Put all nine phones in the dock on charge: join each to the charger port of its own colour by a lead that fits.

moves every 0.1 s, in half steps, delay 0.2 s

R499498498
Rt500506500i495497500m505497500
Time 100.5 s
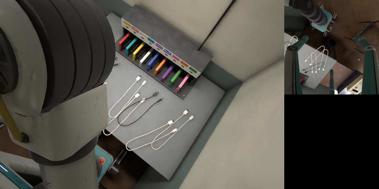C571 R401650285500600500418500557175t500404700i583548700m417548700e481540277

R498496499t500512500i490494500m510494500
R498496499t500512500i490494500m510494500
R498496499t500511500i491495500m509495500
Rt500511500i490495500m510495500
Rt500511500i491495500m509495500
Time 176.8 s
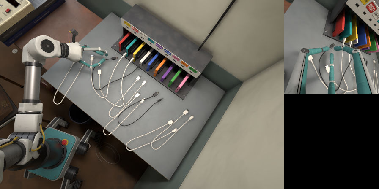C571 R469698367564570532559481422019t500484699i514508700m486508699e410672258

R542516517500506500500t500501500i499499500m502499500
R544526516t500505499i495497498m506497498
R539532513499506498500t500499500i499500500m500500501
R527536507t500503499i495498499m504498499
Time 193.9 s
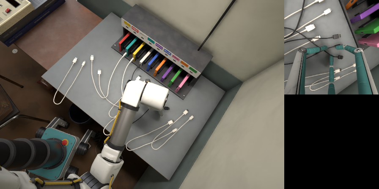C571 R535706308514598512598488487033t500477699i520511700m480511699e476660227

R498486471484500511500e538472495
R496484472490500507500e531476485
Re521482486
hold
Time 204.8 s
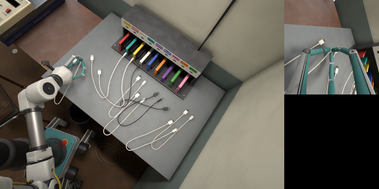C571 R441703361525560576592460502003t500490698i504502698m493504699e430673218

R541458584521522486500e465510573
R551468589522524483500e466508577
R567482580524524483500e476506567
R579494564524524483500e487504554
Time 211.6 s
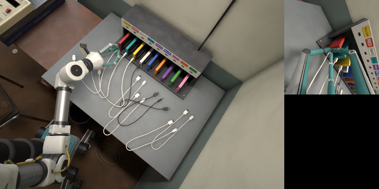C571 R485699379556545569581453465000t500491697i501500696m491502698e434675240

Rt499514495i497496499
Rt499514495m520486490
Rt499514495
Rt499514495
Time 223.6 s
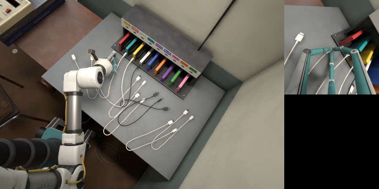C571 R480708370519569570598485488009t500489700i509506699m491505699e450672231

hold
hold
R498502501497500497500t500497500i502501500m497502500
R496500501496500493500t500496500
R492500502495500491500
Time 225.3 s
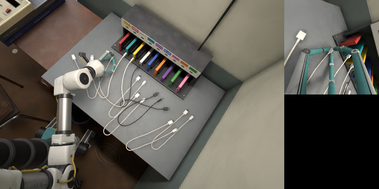C571 R478708370537561571591460487013t500488700i511507699m488507700e441674230

R499502498t500506500
Rt500500499i496497500m500499500
Rt500502499i498499499m503497498
Rt500506498i493497497m508494496
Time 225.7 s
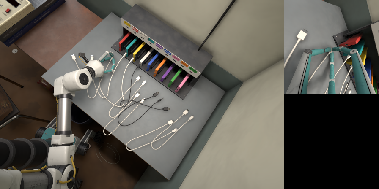C571 R477709370537560571591460487007t500491700i508504700m491506700e440674230

Rt500510497i489495495m512492495
hold
Rt500507497i492497497m508492496
Rt500506498i494498498m505493497
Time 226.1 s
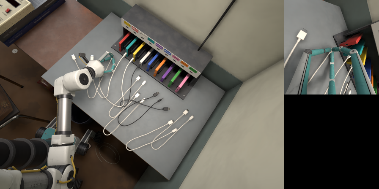C571 R477709370537561571591460487003t500492699i507503699m493506699e440674230

hold
hold
Rm506492497
hold
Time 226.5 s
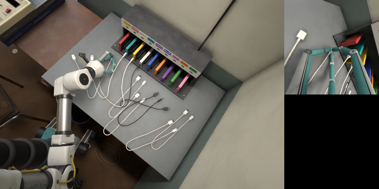C571 R478709370537561571591460487004t500492699i507503699m493506699e440674230

Rt500507498i493498498m506491497
R498494499t500508497i492497497m507491496
R498490499t500509497i491496497m509490496
R498484501t500508498i493497498m507491497
R498476501t500506498i495499499m506492497
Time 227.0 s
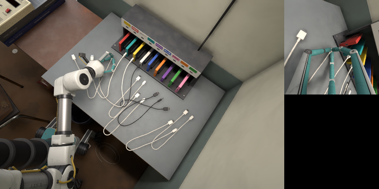C571 R478709370537561570591460487003t500492699i506503698m493506699e441674230

R498472501i496499499
R498472499
R498478499i497498499
R498482499
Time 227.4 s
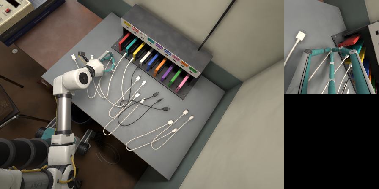C571 R478706370537561570591460487003t500492700i505503699m492505700e441674230

hold
hold
R498496499
hold
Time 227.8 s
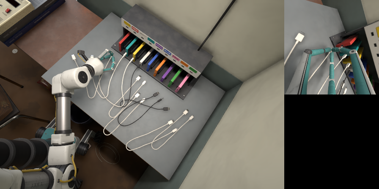C571 R478703370537561570591460487003t500492700i506503699m492505700e441674231

hold
hold
Rt500508497m506491497
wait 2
R500496500505502496500t500511496i493495497m511489494
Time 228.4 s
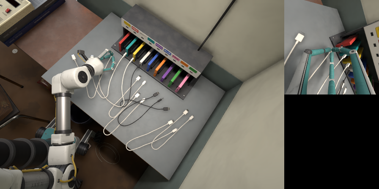C571 R478703370537561570591460487003t500492699i506503699m492505700e441674231

R500494500510506493500t500512496i491494496m513488494
R502492499517510487500t500512495i491494496m513487493
R502490501523514481500e436506488
R501492504527518478500e418506491
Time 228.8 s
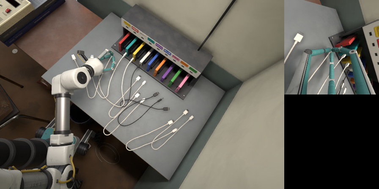C571 R478703371541556572589458483002t500492699i505503698m492505700e438674230

R500494506531518476500
R500496508531518476500
R497502509531518476500t499513495m514487493
R495504510525514480500t499512496i492495497m513487494
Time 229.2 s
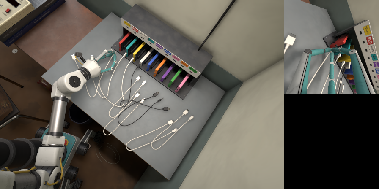C571 R481700372554539574581451467002t500492699i505502698m492505699e424675230

R493506510520510484500
R497502509m513487493
R500498508
hold
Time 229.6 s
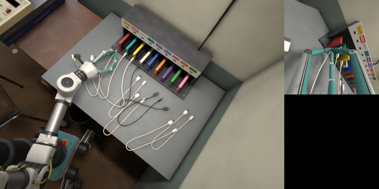C571 R481700373562525574573449456002t500492699i505502698m492505700e417675232

hold
R498496501
Rt499513495i493496497
hold
hold
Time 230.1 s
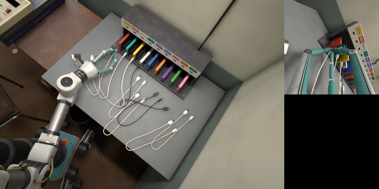C571 R481700374563524574573448455002t500492699i505502698m492505700e418675233

hold
R501496502499502502500
R502494506495504506500
R505492509494504508500t499513495i494496498m513486493e464498527
R503494510492504509500
R503496510
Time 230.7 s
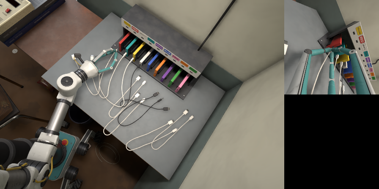C571 R482700374563525573573449455002t500492699i505502698m492505700e417675234

R502496508
R504496505
R503498503
R503500503
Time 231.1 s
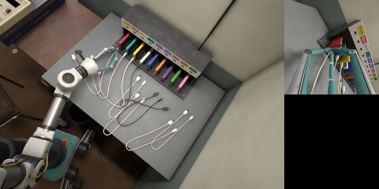C571 R483700376563530572574450455002t500492699i505502699m492505700e412675238

R503500503
hold
R502500501
R501498502499500502500
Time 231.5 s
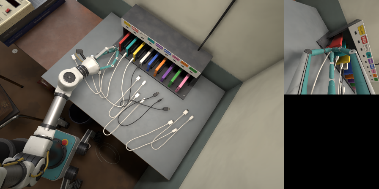C571 R483700377563530571574450455002t500492699i505502699m492505700e413675239

R501498502497500503500
R501496504493500504500t499513495i495496497m514486492
R501496504491500505500
R502494506492500507500
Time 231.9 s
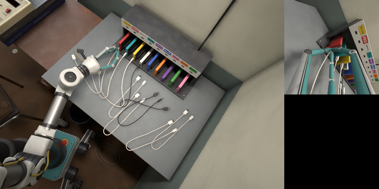C571 R484700377563531571575451456002t500492699i505502699m492505700e413675240

R502494506490500507500t499515494i493495497m516484491
R502492506492500507500t499516494i491493496m517483490
R504492507492500507500t499517493i489492495m519482489
R505492509492502507500t499516494m518483490
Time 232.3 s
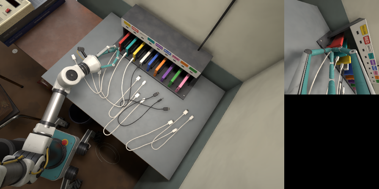C571 R484700377562536570576451458002t500492699i505502698m492505699e413675241

R505492511492500507500t499516494
R508492512492500507500t499516494i490493496
R508492514493500506500
R508494512495500504500
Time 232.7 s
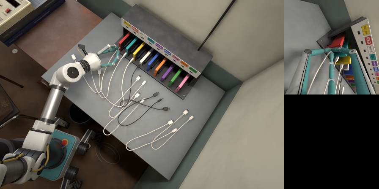C571 R484700378561542568578452460001t500492699i504502698m492504699e413675244

hold
Rt499516494i491494497
Rt499516494
Rt499516494i492494497
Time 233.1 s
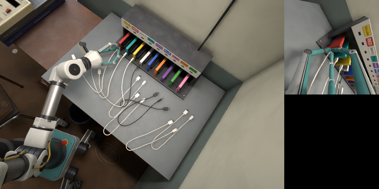C571 R485699379559546566579453462001t500492699i504502698m492504699e414675246

Rt499516494
Rt499516494
Rt499516494
Rt499516494
Rt499516494m518483490
R504500505t499516494i493495497m517483490
R501498502t499514495i494495498m516484491
R498498499t499514495i495496498m515485492
R496498495t499513495i496496498
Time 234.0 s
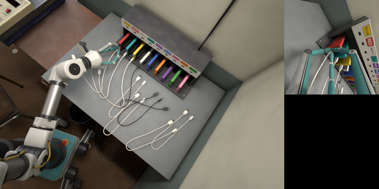C571 R485699379559546566579453462001t500492699i504502698m492504699e415675246

R494498493t499513495m514486492
Rt499512496m514486493
Rt499509497i499499499m509490495
hold
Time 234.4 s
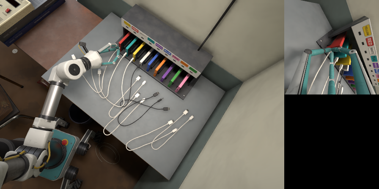C571 R485699378559546566579453462002t500492699i505502698m492505699e414675245

Rt499509497i499498500
Rt499509497i498498500m510490495
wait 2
Rt500505499i499499500m505495498
Rt500500499i500500499m500499500
Rt500499500i501500500m499500500
Rt500498500i502501500m499500500
